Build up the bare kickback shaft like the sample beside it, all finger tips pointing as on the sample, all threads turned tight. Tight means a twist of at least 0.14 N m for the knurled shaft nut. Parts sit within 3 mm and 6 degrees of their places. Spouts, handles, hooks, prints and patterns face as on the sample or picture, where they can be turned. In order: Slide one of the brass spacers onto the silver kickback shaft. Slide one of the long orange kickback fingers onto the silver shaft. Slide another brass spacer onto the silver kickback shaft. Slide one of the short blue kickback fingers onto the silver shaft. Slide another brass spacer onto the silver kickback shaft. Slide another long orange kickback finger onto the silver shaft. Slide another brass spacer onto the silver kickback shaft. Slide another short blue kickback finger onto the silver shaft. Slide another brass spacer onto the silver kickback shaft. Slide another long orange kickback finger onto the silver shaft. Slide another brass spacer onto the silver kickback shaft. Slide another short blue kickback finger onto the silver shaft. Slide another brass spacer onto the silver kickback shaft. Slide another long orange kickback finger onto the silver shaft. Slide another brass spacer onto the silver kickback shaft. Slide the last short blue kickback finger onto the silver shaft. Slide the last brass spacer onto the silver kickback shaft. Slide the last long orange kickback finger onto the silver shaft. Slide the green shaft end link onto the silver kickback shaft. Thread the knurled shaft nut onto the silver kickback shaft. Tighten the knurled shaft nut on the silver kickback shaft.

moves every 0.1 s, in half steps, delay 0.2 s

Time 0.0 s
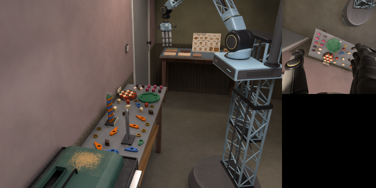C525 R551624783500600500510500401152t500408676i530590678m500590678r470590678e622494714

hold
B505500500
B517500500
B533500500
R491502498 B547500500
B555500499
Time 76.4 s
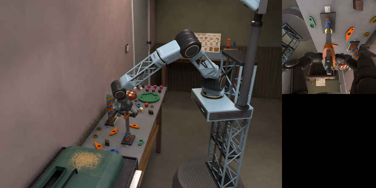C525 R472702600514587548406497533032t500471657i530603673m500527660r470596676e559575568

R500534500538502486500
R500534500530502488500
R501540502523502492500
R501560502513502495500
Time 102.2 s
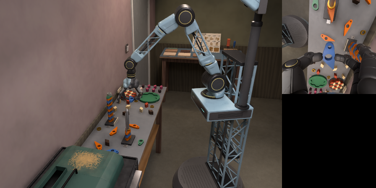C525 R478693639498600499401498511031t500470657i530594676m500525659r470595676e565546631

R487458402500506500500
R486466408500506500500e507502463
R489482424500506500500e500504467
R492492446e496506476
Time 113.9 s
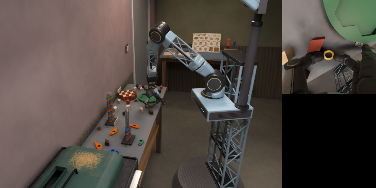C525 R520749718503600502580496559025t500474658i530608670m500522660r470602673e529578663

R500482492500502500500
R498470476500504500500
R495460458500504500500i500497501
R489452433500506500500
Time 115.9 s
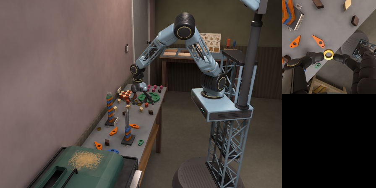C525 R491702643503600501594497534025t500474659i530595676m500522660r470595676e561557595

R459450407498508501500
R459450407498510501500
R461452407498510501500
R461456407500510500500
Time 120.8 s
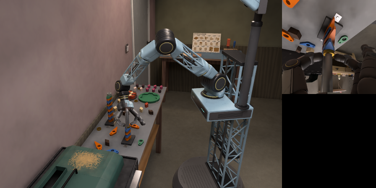C525 R473721598513583446598498521034t500470658i530608669m500527660r470608670e533579599

Rt500498500i500509492r500510492
hold
Ri500503497
R499498502i500502499r500501499
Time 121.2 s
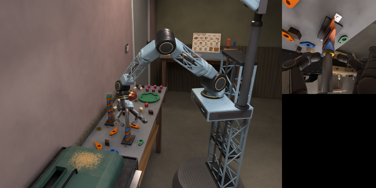C525 R473721598513583446598498521046t500464658i530623658m500534660r470623658e533579599

R489492515502494501500r500501499
R477482529507486504500
R456476536512476507500
R436472533515472511500
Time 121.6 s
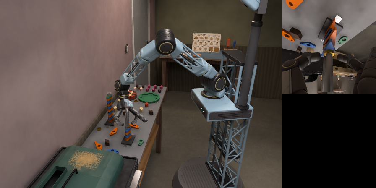C525 R472720600514584447597498523047t500464658i530625656m500534660r470624657e533579599

R418478511519470516500
R406484489520470520500e493528465
R402490466520472522500
R402498451519474524500
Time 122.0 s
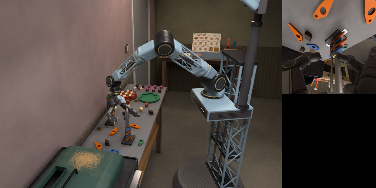C525 R457715605516590460591503542047t500464658i530625657m500534660r470625657e531581599

R407504444518478528500
R412510438518482530500
R416516431516488531500
R421522426514490531500
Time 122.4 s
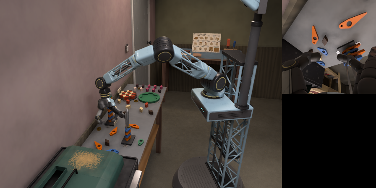C525 R437715596506596474580511559047t500464658i530625657m500534660r470625657e529588590

R426526422512492532500e511536441
R431530419511494534500e511540439
R431534419511494532500
R430536423511492532500
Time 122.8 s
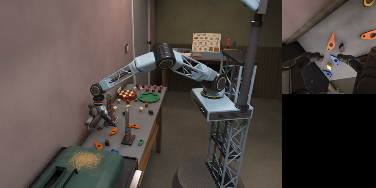C525 R421720582488598484572520566047t500464658i530625657m500534660r470625657e530596580

R430540429508490531500
R436546436506490530500
R450550453504492524500
R467548469502494516500
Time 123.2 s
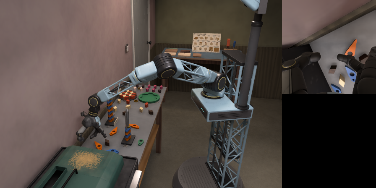C525 R406727567469594489562529573047t500464658i530625657m500534660r470625657e530606571

R484540486501496510500
R493528496
R500516500
hold
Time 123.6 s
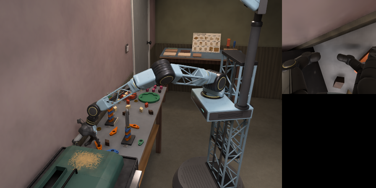C525 R399736561460591489556533576047t500464658i530625657m500534660r470625657e527615568

hold
hold
R506502484r500499501
R512504468
R516502459
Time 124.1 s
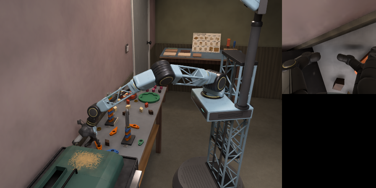C525 R399737561460591489556533576047t500464658i530625657m500534660r470625656e527616568

R515502461
R511502470
R508498477
R505486486
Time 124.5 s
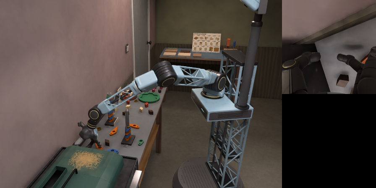C525 R402737554460591489556533576047t500464658i530625657m500534660r470627655e529616564

R501472496r500497502
R501462502r500498502
R501464502r500500499e510482497
R500478500e507492496
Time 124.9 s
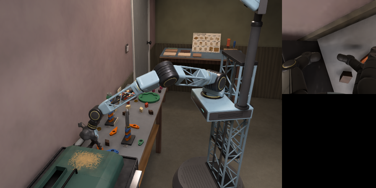C525 R403735551460591489556534576047t500464658i530625657m500534660r470624657e531615563

Re501498498
hold
Rr500503497
R502500501500502500500r500503497
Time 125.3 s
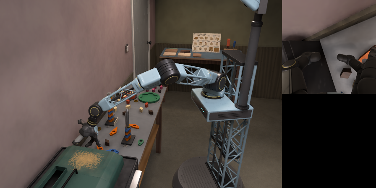C525 R403730551460591489556534576047t500464658i530625657m500534660r470620661e533612562

R513504511500508494500r500503497
R526508522502516485500r500506495
R543514538506526474500r500507494
R556520547506532467500r500507493
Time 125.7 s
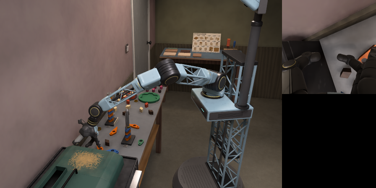C525 R404730552461591490558533574047t500464658i530625657m500534660r470618663e533612562

R564524554504536462500r500503497
R567522557504536460500r500502498
R560522555502532462500
R551524545500526469500r500504496e479524514
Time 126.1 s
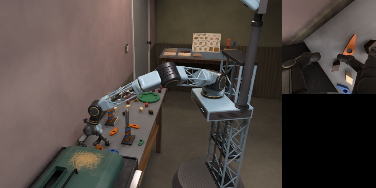C525 R417734562483599500580514558047t500464658i530625657m500534660r470622660e532617560

R533526531500518477500
R519526518500510485500
R508518506r500503497
Rr500503497
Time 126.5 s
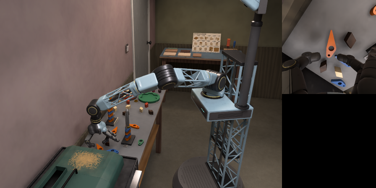C525 R426739570501600502590499544047t500464658i530625657m500534660r470622659e530620562

hold
hold
R500516506500504500500r500503497
R501530510500508500500
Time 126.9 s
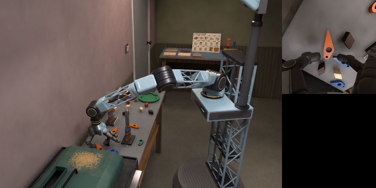C525 R427741571504600502590496543047t500464658i530625657m500534660r470621660e529622562

R501540510500510500500
R499538504498510501500r500503497
R501532502500508500500
R500522500r500503497
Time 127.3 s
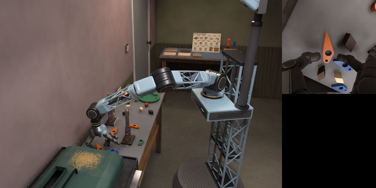C525 R427746572504600502592496539047t500464658i530625657m500534660r470620661e527625563

R500510500500502500500r500503497
Rr500503497
Rr500503497
hold
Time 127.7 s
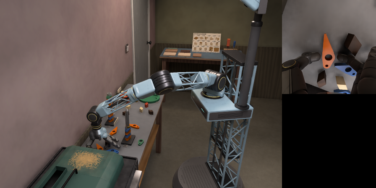C525 R427751572504600501594496535047t500464658i530625657m500534660r470618663e526628563

Rt500501500m500498500r500508493
R502502499t500504500m500495500
R502504499m500495500
Rm500495500
Rt500505500m500495500
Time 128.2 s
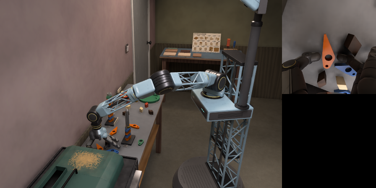C525 R427751572504600501594496535044t500465658i530625657m500532660r470619662e526628563

Rt500505500m500495500
Rt500505500m500500499
Rt500505498i500498501m500490496r500502498
Rt500511495i500495504m500479490r500499501
Rt500516492i500493506m500471484r500495504
R500498500i500492506m500473485r500493506
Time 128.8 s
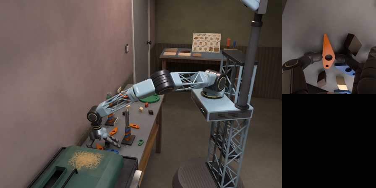C525 R427751572503600501594496535034t500470658i530624658m500527660r470621660e526628563

R502484501500502500500t500517493i500492506m500472485r500492506
R507466502500504500500i500492506r500493505
R517438502502512499500t500517492i500492505r500495503
R527416501502520501500i500492505e540444477
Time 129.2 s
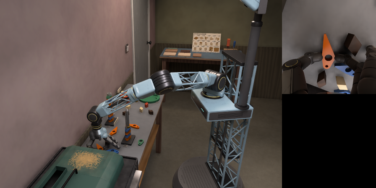C525 R427751572504600501594496535031t500470657i530615665m500525659r470614666e526627563

R539402500504526501500i500492505r500501499
R547396498504530501500i500492505
R553394498504530501500i500492504
R556396502504528501500
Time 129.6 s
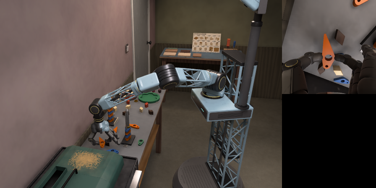C525 R432736573503600502597497523031t500470657i530605671m500525660r470603673e534616559

R558398508504526499500e565434481
R558400516504524499500i500497501
R557402527504520499500
R558404539502516499500
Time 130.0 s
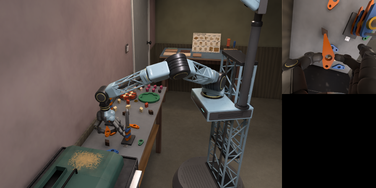C525 R444715573502600504600498502031t500470657i530597675m500525660r470603674e547600555

R553410552499510498500
R552416563499506498500
R549426568498504501500
R549440568498502501500e540444527
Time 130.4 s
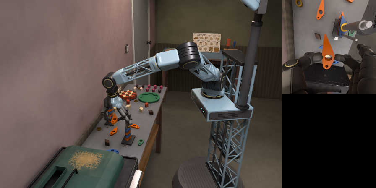C525 R455696580502600504600498490031t500470657i530595676m500525660r470603674e559586556

R544462559
R535482540499500498500
R520492522
R506496509500500500500
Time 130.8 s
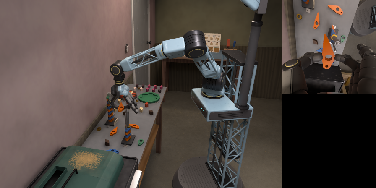C525 R465684593502600502599499489031t500470657i530595676m500525660r470603674e568573562

hold
hold
R515500511499500498500
R529504517498500499500
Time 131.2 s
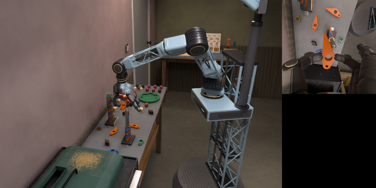C525 R468683596502600501599498489031t500470657i530595676m500525660r470603674e569571563

R530512519
R518520512
R508524506
R502524501
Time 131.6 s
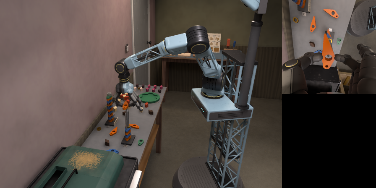C525 R472684598502600500599498489031t500470657i530595676m500525660r470603674e571569565

R502522501
R500522500
R498520501498500501500
R501518502496500501500
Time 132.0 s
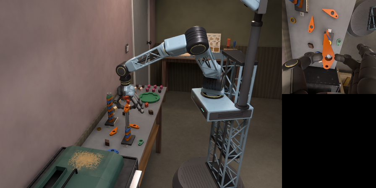C525 R473689599503600500599497489031t500470657i530595676m500525660r470603674e570570564

R501518502490500501500
R500520500484500502500
R500524500476500502500
R502528499468500504500
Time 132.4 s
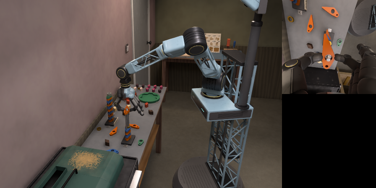C525 R473694599502600497599497489031t500470657i530595676m500525660r470603674e567571565

R501530502464500505500
R500532500462500504500
R500532500460500504500e445498566
R501534502458500505500e442508563
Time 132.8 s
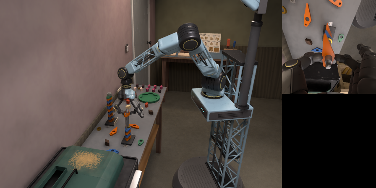C525 R473700599500597477599498489031t500470657i530595676m500525659r470603674e561567576

R501534502462500506500
R500534500466500505500
R500532500472500503500
R500534500480500503500
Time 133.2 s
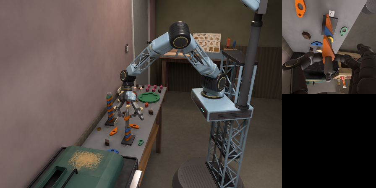C525 R473706598497586450599498490031t500470657i530595676m500525659r470603674e547569591

R500548500
R500558500
R500554500
R500538500e476528494
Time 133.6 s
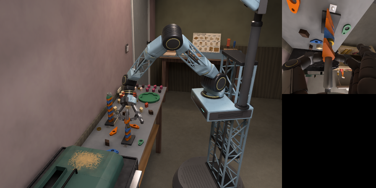C525 R473713598495580441599498490031t500470657i530595676m500525659r470603674e541572594

R500520500
hold
hold
Rt500513494m500478490r500504497
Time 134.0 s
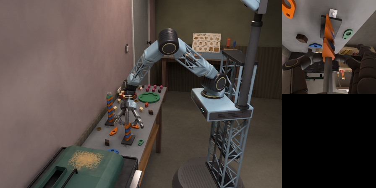C525 R473721598496580440599498490031t500471657i530595676m500525659r470603674e536578593

Rt500504498m500492497r500502499
Rt500499500m500499500r500501500
Rm500499500
Rm500499500
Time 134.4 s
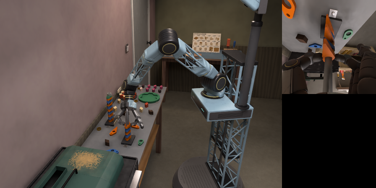C525 R473721598495580441599498490033t500470657i530595676m500526660r470602674e536578593

Rt500499500m500500499r500499500
Rt500497500i500505497m500503500r500504498
Rt500496500m500504500r500505497
Rm500504500
Rt500499500i500509496m500502500r500507496
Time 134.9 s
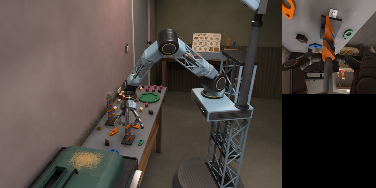C525 R473721598495580440599498490037t500468657i530596675m500528659r470602673e536578593

Rt500501500i500516491r500512491
Rt500502501i500518489r500510493
R501500504t500501501i500514490r500505496
R499502521502498499500i500509492r500505496
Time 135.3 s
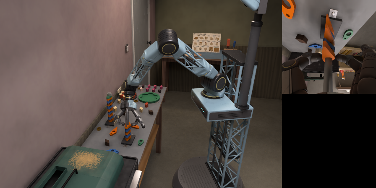C525 R473721598495580440599498490042t500465657i530608670m500531660r470612668e536578593

R498504546502496501500i500506495r500507494
R495506576505494505500r500508493e479510524
R494506597508490506500i500502498e477512529
R497508606510488508500e474514534
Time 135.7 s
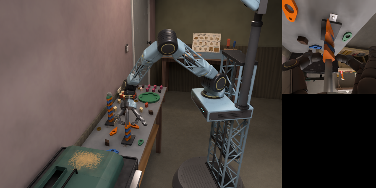C525 R473722602496581441600499491041t500466658i530622659m500531660r470619662e535579595

R496510613510488508500i500501499e471514541
R497508615511490510500i500505496e472514543
R497508615511490510500i500505496e474514544
R496508613511488510500i500502498e473518546
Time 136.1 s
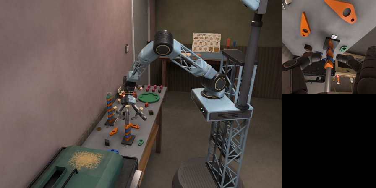C525 R472723623496584446600504499041t500466658i530621660m500531660r470624657e529581603

R495510615511486510500e472520551
R493508616511486510500e472520553
R491508614509488510500i500502498e473522555
R490508612509488510500e474524558
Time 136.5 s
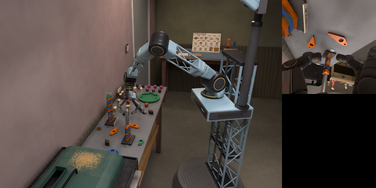C525 R471725647494587451599511508041t500466658i530623658m500531660r470625657e523585613

R488508613509486512500e474524560
R487508615509486512500e475526564
R486508613507486513500e476528568
R486510613507486513500
